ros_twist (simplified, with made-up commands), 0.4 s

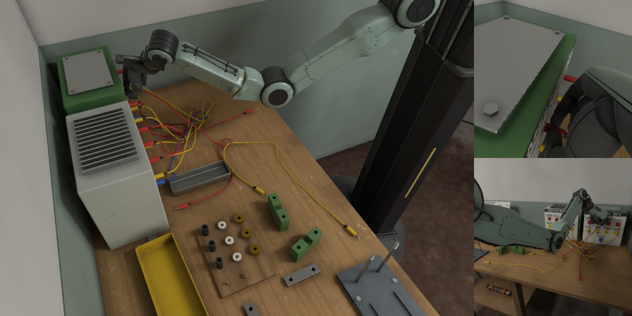R 855 -101 164, 39 9 -92, 26 -97 1, 0, tips 21 43 128, 24 69 131, 8 53 79, -14 51 70. Base. Camera 647 813 827, -10 -66 -74, -99 15 -1

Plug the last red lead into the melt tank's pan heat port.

twist: {linear: {x: -0.007, y: -0.001, z: 0.006}, angular: {x: 0.00, y: 0.00, z: 0.00}}
gripper: {position: 0.000}
thumb: {thumb_x: -0.004, thumb_y: -0.006, thumb_z: 0.002}
index: {index_x: -0.001, index_y: 0.008, index_z: 0.003}
middle: {middle_x: 0.000, middle_y: -0.001, middle_z: 0.003}
ring: {ring_x: 0.000, ring_y: 0.000, ring_z: 0.000}
cmd_vel: {linear: {x: 0.000, y: 0.000}, angular: {z: 0.000}}
